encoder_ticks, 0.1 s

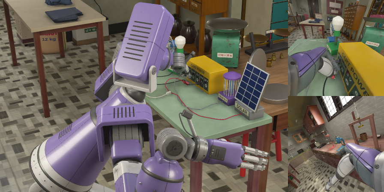R joints 40 58 62 133 79 -89 78, 424 -378 330, 64 60 -49, 73 -68 12, 96, tips 15 -12 123, 21 106 124, 4 106 125, -13 107 122. L joints 86 96 -68 77 -136 51 -44, 435 773 51, 56 25 -79, 40 -92 0, 0, tips 9 -46 122, 21 -47 124, 6 -44 74, -10 -40 65. Torso joints 221. Base. Camera 118 -1437 1030, 3 90 -44, 100 -5 -3
2506,2706,2757,3564,2947,1036,2934,96,15,-12,123,21,106,124,4,106,125,-13,107,122,3024,3136,1275,2922,502,2632,1544,0,9,-46,122,21,-47,124,6,-44,74,-10,-40,65,221,0,0,2048

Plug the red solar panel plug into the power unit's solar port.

2506,2705,2758,3564,2947,1036,2934,96,15,-12,123,21,106,124,4,106,125,-13,107,122,3020,3150,1273,2937,496,2622,1530,0,11,-40,123,21,-52,126,6,-44,73,-10,-40,64,221,0,0,2048
